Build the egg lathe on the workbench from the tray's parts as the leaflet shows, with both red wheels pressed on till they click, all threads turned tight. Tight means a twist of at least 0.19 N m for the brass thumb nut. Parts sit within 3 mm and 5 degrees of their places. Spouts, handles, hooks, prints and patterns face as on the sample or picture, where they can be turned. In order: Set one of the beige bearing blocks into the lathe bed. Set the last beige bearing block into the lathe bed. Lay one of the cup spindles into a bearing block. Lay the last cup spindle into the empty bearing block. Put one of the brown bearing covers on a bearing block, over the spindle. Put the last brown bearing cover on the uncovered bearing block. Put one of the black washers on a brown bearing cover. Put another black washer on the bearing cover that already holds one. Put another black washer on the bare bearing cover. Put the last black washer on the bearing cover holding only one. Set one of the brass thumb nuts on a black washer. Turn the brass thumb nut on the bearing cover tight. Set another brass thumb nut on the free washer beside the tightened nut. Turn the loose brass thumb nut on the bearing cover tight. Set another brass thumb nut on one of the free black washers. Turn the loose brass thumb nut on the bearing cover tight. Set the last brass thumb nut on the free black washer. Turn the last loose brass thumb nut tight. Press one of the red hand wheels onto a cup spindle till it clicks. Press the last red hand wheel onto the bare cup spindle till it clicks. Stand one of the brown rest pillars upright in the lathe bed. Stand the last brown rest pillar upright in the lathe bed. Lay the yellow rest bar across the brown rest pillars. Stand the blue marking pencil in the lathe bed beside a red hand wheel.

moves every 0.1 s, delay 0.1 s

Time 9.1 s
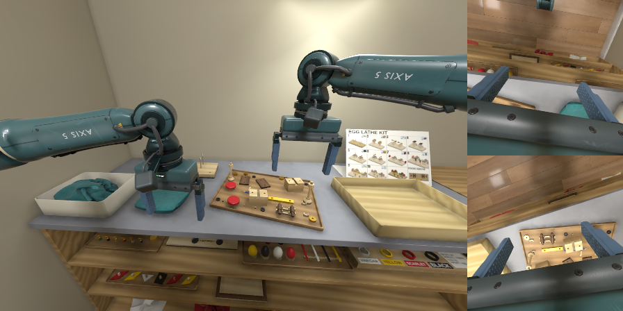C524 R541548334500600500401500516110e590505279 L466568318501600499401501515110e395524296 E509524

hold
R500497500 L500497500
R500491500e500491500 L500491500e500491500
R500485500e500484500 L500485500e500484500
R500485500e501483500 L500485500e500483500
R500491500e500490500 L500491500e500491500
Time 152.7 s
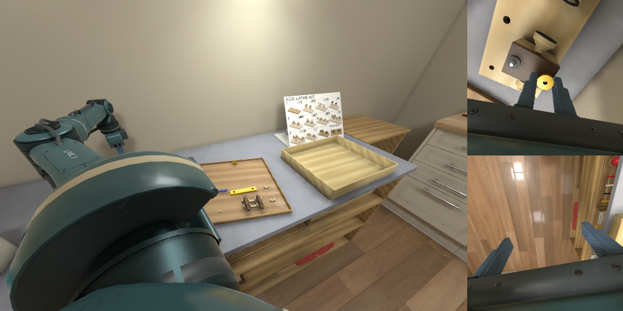C535 R608544268500600500446500584110e598500194 L379600388500600499446501584025e406543319 E557534

L499500499500555500500
L499500500500555500500
L499500500500556500500
L499500500500556500500
L499500500500552500500
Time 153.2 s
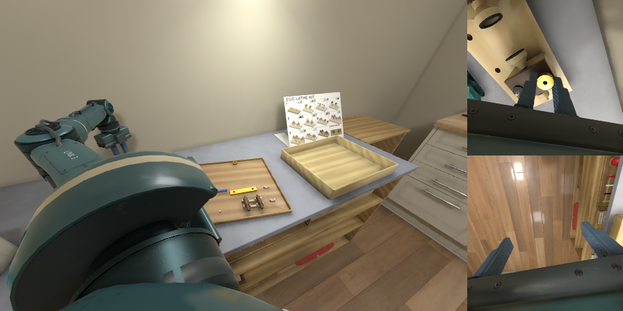C534 R608544268500600500446500584110e598500194 L379600388500600499543501590025e406543319 E557534

L499500500500533500500
hold
L500500500500502500500
hold
hold
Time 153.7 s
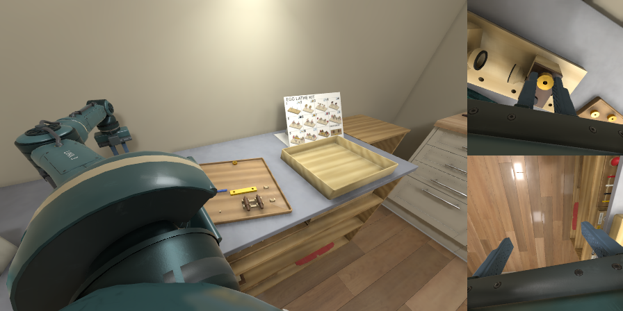C535 R608544268500600500446500584110e598500194 L379600388500600499581501558025e406543319 E557534

L499500500500482500513
L499500500500463500500
L500500500500452500500
L501500500500448500500
L500500500500446500500
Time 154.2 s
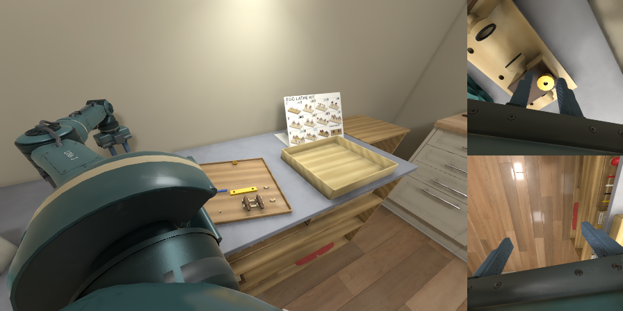C535 R608544268500600500446500584110e598500194 L379600388500600499540501592038e406544319 E557534

L500500500500444500500
L500500500500445500500e499497499
L501500500500445500500
L500500500500444500500
L500500501500444500500
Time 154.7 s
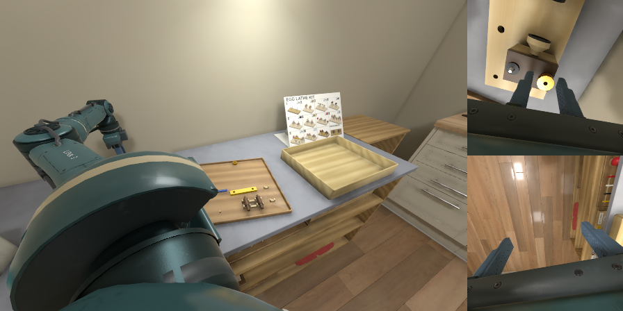C534 R608544268500600500446500584110e598500194 L379600388500600499444501583038e406543318 E557534

L500500500500445500500
L500500500500445500500
L500500500500445500500
L500500500500445500500
L500500500500445500500
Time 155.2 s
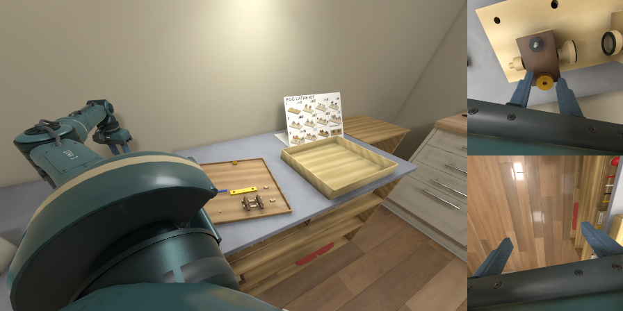C535 R608544268500600500446500584110e598500194 L379600388500600499400500496038e406543319 E557534

Re499500500 L500500500500444500500e500496500
L500500500500445500500
L500500500500444500500
L500500500500444500500
L500500500500445500500
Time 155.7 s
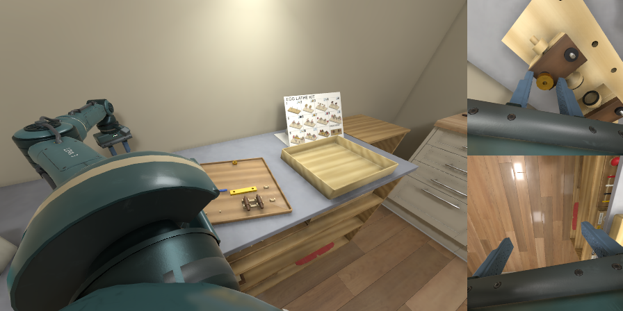C535 R608543268500600500446500584110e598500194 L379599388500600499451499413038e406542319 E557534

L500500500500445500500
L500500500501444500500
L500500500501445500500
L500500500500445500500
L500500500500444500500
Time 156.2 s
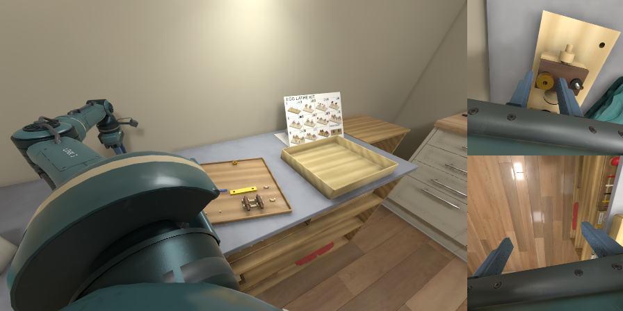C534 R608543268500600500446500584110e598500194 L379599388500600499548500412038e406542318 E557534

L500500500500445500500
L500500500500445500500
L500500500500449500462
L500500500500468500500
L500500500500488500500
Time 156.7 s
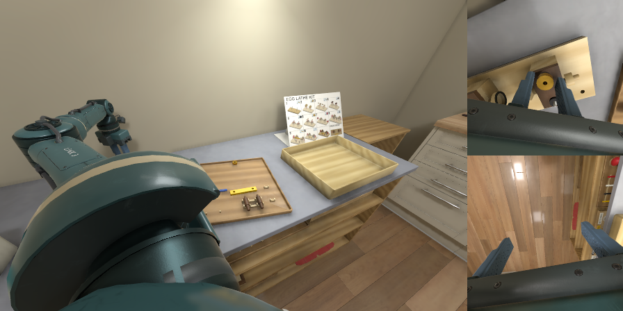C535 R608543268500600500446500584110e598500194 L379599388500600499599500489030e406541319 E557534

hold
L500500500500503500500
L500500500500518500500
L500500500500534500500
L500500500500546500500
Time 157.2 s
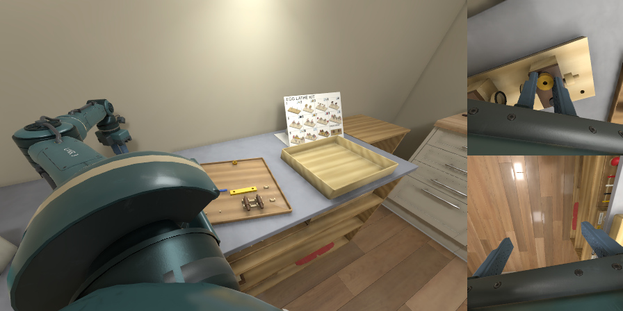C535 R608543268500600500446500584110e598500194 L379599388500600499597500476025e406542319 E557534

L500500500500552500500
L500500500500555500500e500498501
L500500500500556500500
L500500500500555500500
L500500500500555500500
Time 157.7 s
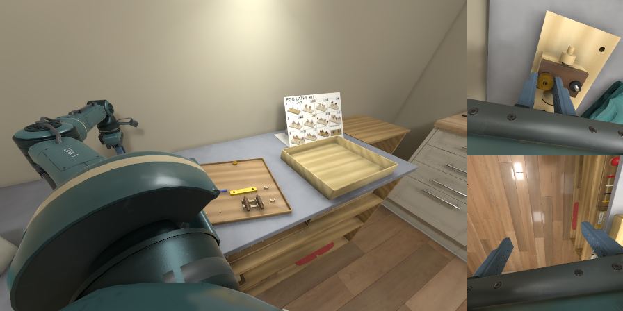C534 R608544268500600500446500584110e598500194 L379600388500600499536499407025e406542319 E557534

L500500500500556500500
L500500500500555500500
L500500500500556500500
L500500500500556500500
L500500500500555500500
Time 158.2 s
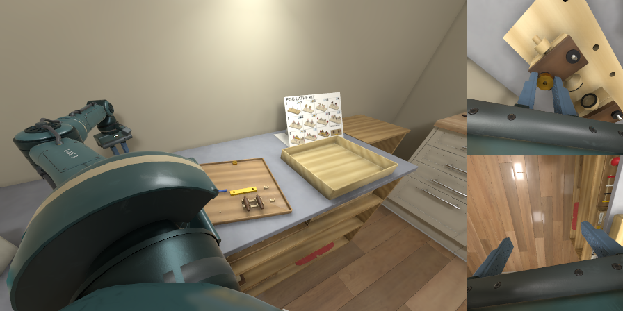C535 R608544268500600500446500584110e598500194 L379600388500600499440499420025e406542319 E557534

L500500500500556500500
L500500500500556500500
L500500500500555500500
L500500500500555500500
L500500500500555500500
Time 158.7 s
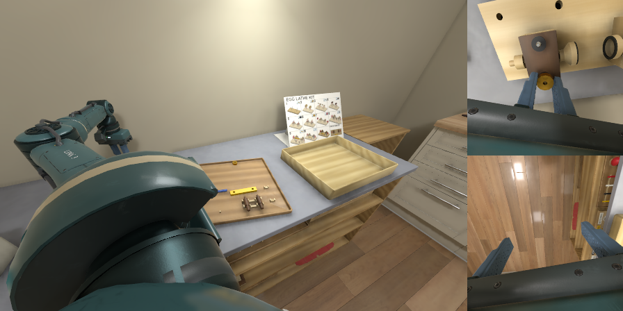C535 R608544268500600500446500584110e598500194 L379600388500600499400500509025e406543319 E557534

L500500500500556500500
L500500500500555500500
L500500500500555500500
L500500500500555500500
L500500500500556500500
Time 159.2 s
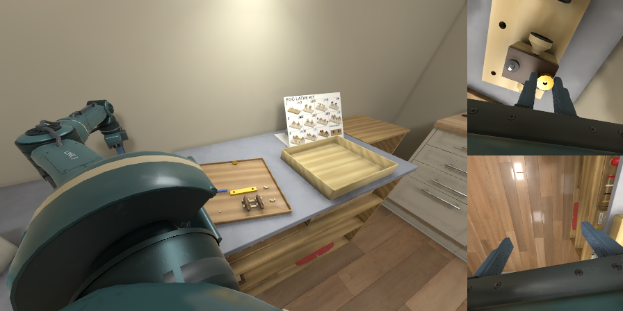C535 R608544268500600500446500584110e598500194 L379600388500600499455501589025e406543319 E557534

L500500500500556500500
L500500500500555500500
L500500500500555500500
L500500500500555500500
L500500500500552500500
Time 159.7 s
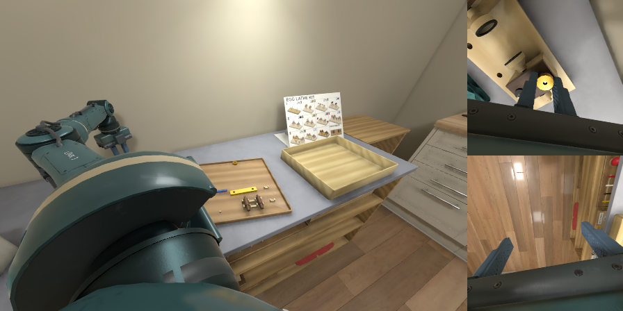C535 R608544268500600500446500584110e598500194 L379600388500600499552501585025e406544319 E557534

L500500500500533500500
L500500500500513500500
hold
hold
L500500500500482500513
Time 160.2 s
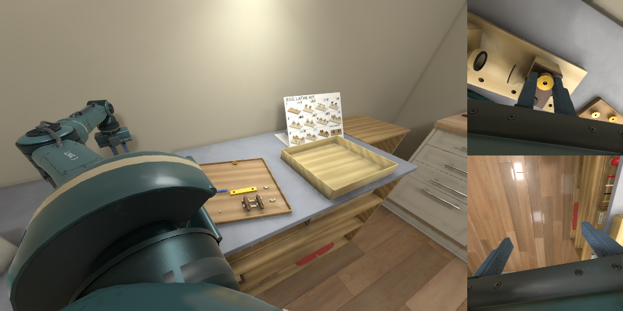C535 R608544268500600500446500584110e598500194 L379600388500600499581501558025e406544319 E557534

L500500500500463500500
L500500500500451500500
L500500500500446500500
L500500500500444500500e499497499
L500500500500443500500
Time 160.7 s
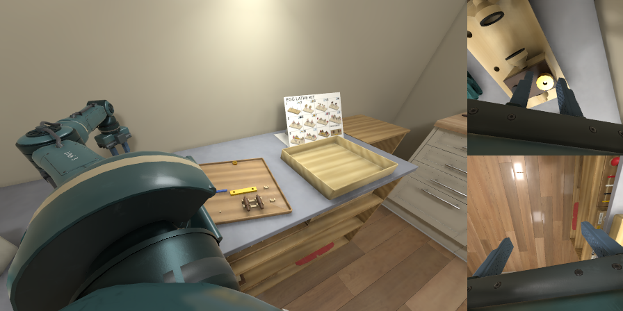C535 R608544268500600500446500584110e598500194 L379600388500600499520501598038e406544319 E557534

L499500499500443500500
L500500500500443500500
L500500500500444500500
L500500500500444500500
L500500500500443500500
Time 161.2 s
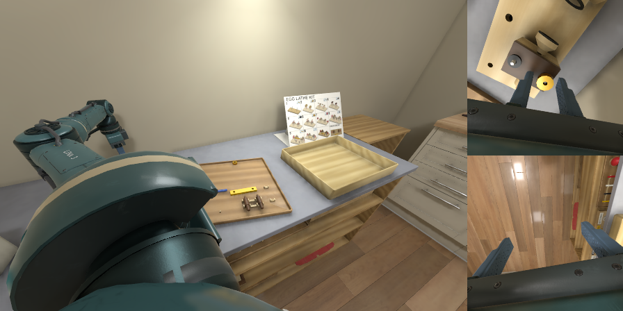C535 R608544268500600500446500584110e598500194 L379600388500600499426500567038e406543319 E557534

L500500500500443500500
L500500500500444500500
L500500500500443500500
Re500501500 L500500500500444500500e500496500
L500500500500444500500
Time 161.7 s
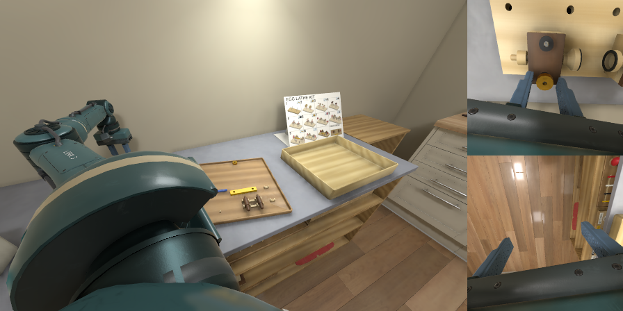C535 R608544268500600500446500584110e598500194 L379600388500600499405499470038e406543319 E557534

L500500500500443500500
L500500500500443500500
L500500500500444500500
L500500500500444500500
L501500500501443500500
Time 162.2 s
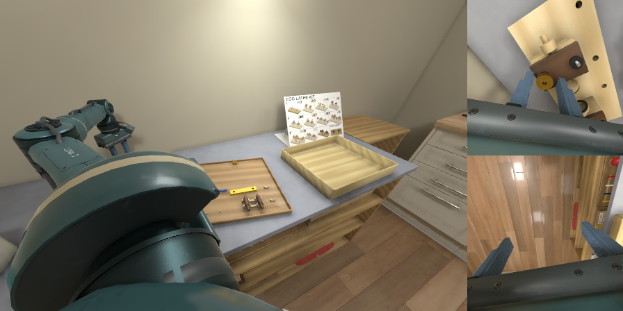C535 R608543268500600500446500584110e598500194 L379600388499600499477499403038e406542319 E557534

L501500500501443500500
L500500500500443500500
L500500500500444500500
L500500500500443500500
L499500500500448500462
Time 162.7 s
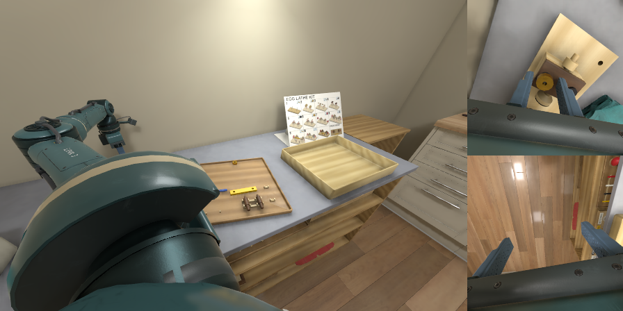C535 R608543268500600500446500584110e598500194 L379600388499600499572500431038e406542319 E557534

L500500500500467500500
L500500500500487500500
hold
hold
hold
L500499500500503500500
